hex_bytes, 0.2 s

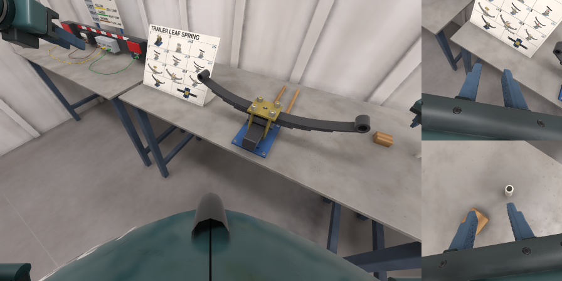R 697 368 378, 50 85 17, 30 2 -95, 46. L -335 134 435, 14 66 74, 98 0 -18, 32. Base. Head 0 48. Camera 485, 0 74 67, 100 0 0

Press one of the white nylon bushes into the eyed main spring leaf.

91C91393A8268DC7BC944800800800800800800B50800800800800800
